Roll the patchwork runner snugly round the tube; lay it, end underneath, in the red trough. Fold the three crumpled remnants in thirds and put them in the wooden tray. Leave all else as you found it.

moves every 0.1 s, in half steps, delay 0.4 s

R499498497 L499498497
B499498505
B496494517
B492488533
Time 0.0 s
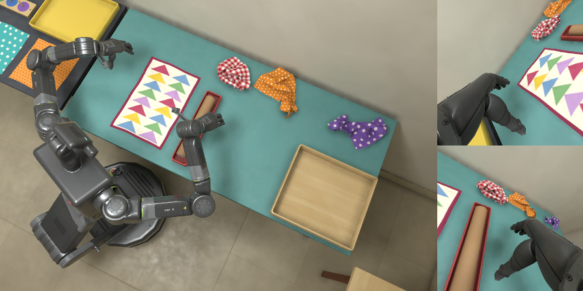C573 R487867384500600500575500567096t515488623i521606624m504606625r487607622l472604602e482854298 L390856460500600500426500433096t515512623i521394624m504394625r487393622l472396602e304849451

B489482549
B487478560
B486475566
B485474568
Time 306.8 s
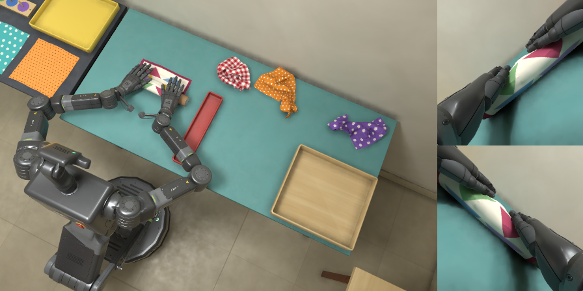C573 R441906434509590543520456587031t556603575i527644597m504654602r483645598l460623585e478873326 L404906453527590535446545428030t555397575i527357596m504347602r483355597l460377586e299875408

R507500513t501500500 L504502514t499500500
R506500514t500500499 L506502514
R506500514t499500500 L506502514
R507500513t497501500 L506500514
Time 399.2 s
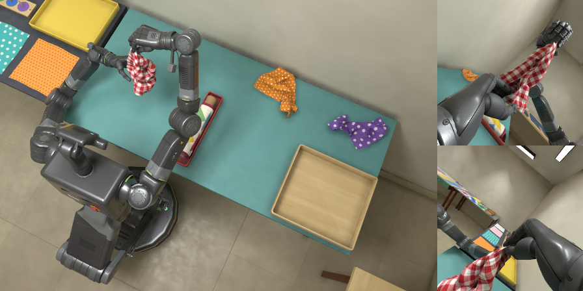C573 R425777425443581513421441518000t514540626i522549625m504550627r487547622l472549610e467810368 L409833426540492409412524459010t515467625i521441626m504442626r488444622l473441609e313882420

Lt500494499i500506498l500504500
Lt500493499r500502500
Lt500495499i500503499
Lt500491497i499505498m500502499
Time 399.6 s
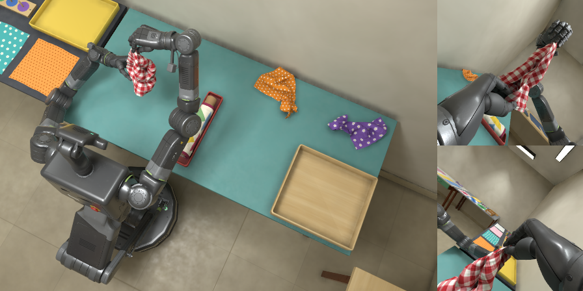C573 R425777425443581513421441518000t514540626i522549625m504550627r487547622l472549610e467810368 L409833426540492409412524459000t515461625i521447626m504449626r488449622l472447609e313882420

Lt501487495i499508497m501504498
Lt501486495i499509497
Lt501486495
hold
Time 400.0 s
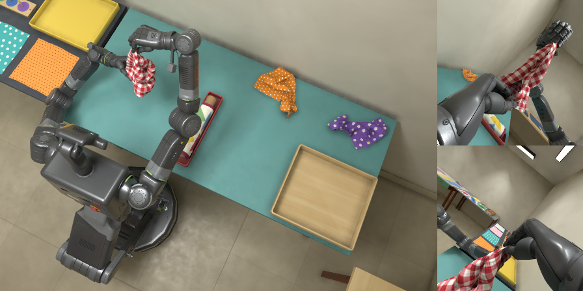C573 R425777425443581513421441518000t514540626i522549625m504550627r487547622l472549610e467810368 L409833426540492409412524459000t515460626i522448626m504452626r488453621l472451609e313882420

hold
R503498495500502500500 L496492503504496502500
R506500494 L492486507507492504500
R511502492500506500500 L484476512514488508500
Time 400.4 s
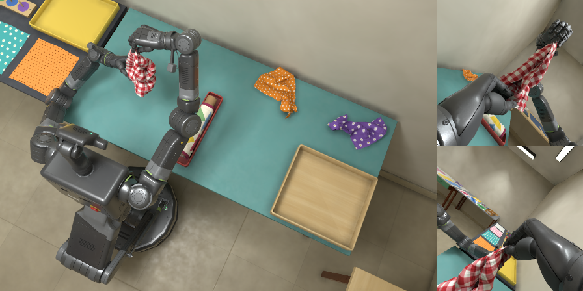C573 R425777425443581513421441518000t514540626i522549625m504550627r487547622l472549610e467810368 L409833426540492409412524459000t515459625i522449626m504453626r488453621l472451609e313882420

R514504491500508500500 L478472515518484509500
R516502491500508500500 L477468517519482510500
R515502490502508501500 L477468517521482511500
R515504492502508501500 L479468518522482510500
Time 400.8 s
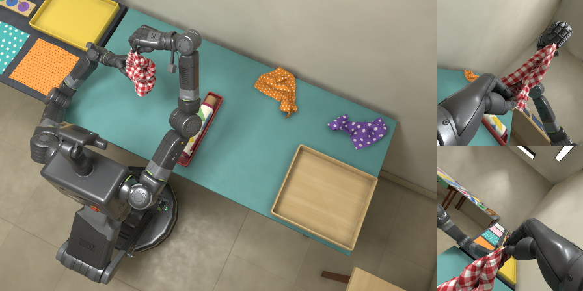C573 R425777424443581513421441519000t514540626i522549625m504550627r487547622l472549610e468811367 L409832427542494410413524458000t515460625i522449626m504453626r488453621l472451609e312881420

R515506492500508500500 L479468518520482509500
R515506492500508500500 L479468518519482510500
R515508490499508502500 L480466516521482511500
R515510492497508501500 L482464517521484511500e475450509
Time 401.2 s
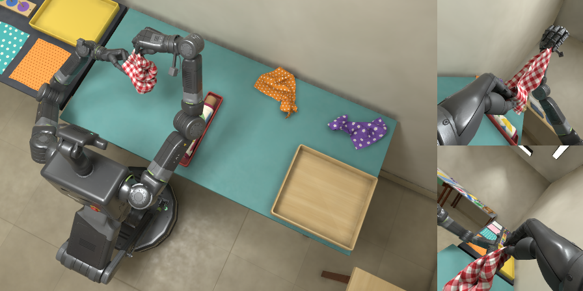C573 R428778423444581517422441523000t514540626i522549625m504550627r487547622l472549610e472814366 L405827431552509415416524451000t515460625i522449626m504453626r488453621l472451609e305873423

R515512492495508502500e519514490 L484464517522484510500
R515514492493508501500e520510488 L483462518522484510500
R515514492495508502500 L483462516522484510500
R515516492496506500500 L484462517522482510500
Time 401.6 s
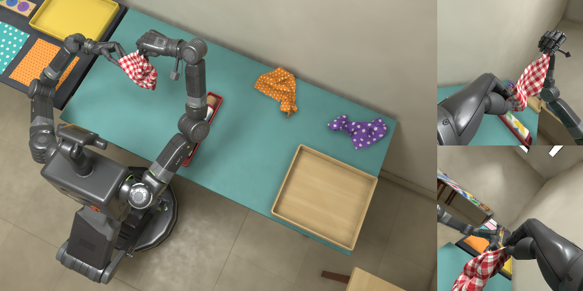C573 R431780423444581520424441527000t514540626i522549625m504550627r487547622l472549610e476817364 L401822436561524424421526444000t515459625i522449626m504453626r488453621l472451609e299865424

R514518494495506502500 L485462515522482510500
R516518495493508501500 L485462515522484510500
R516516495493508501500 L485462515522484510500
R517516493496508500500 L485462515522484510500
